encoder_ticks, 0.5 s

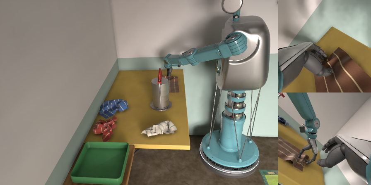R joints -24 17 -4 139 1 -27 11, 405 -204 141, 66 12 -74, 73 14 67, 37, tips 15 21 124, 21 73 125, 4 73 125. L joints 68 -20 -76 23 82 -43 -48, 531 -160 15, 6 1 -100, -22 98 -1, 45, tips 15 -17 124, 21 -77 125, 4 -77 125. Torso joints 310. Base. Camera 156 1593 865, 31 -82 -48, -95 -31 -8
1771,2245,2003,3635,2065,1737,2176,37,15,21,124,21,73,125,4,73,125,2820,1820,1184,2309,2985,1560,1502,45,15,-17,124,21,-77,125,4,-77,125,310,0,0,2048

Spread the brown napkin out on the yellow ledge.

1772,2245,2003,3634,2065,1736,2177,38,15,20,124,21,73,125,4,73,125,2809,1858,1172,2373,2969,1562,1537,30,15,-23,125,21,-69,125,4,-67,125,310,0,0,2048
